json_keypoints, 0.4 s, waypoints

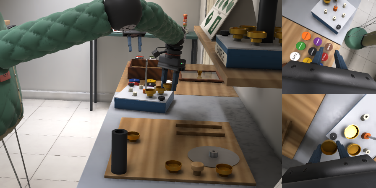R 739 225 112, -8 -9 -99, -73 68 0, 47. L 571 600 197, 12 -47 -88, -97 -25 1, 37. Base. Camera 712 -1442 547, -5 96 -27, 100 6 3
{"right": {"points": [749.0, 235.3, 231.5, 763.9, 202.3, 112.3, 715.0, 247.5, 112.3]}, "left": {"points": [557.4, 655.4, 302.6, 543.8, 592.4, 197.4, 598.6, 606.7, 197.0]}, "base": [0.0, 0.0, 0.000]}

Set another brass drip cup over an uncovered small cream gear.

{"right": {"points": [723.5, 352.6, 237.5, 740.2, 329.0, 117.8, 695.2, 361.6, 118.0]}, "left": {"points": [557.3, 655.5, 302.5, 543.7, 592.5, 197.4, 598.5, 606.7, 197.0]}}
